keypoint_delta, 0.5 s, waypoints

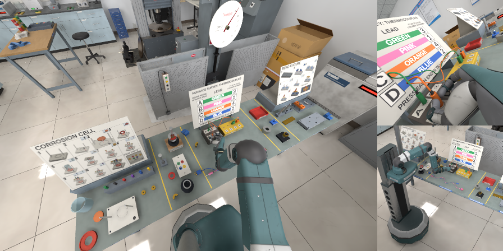R 169 778 463, -56 29 77, 81 -2 59, 4, tips 21 32 108, 18 57 109, 6 45 63. Base. Head 65 55. Camera 848, 0 82 57, 100 0 0

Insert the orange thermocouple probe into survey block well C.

R511490481496500497511499507t497495499i499510499m500499510 B500500500
